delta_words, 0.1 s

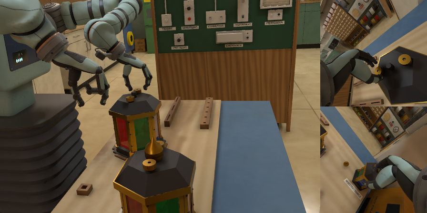R -160 204 608, 1 100 0, 100 -1 -5, 21, tips 13 17 104, 13 63 105, 5 37 62. L -94 281 940, 0 100 0, -99 0 -10, 34, tips 13 -16 104, 20 -62 105, 6 -62 105. Base. Camera 491, -3 35 94, 100 8 0

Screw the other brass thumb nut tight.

R right 0 close 1t500500500i500500500m500500500 L left 1 down 9 tipaway 0t500500500i500500500 B500500500
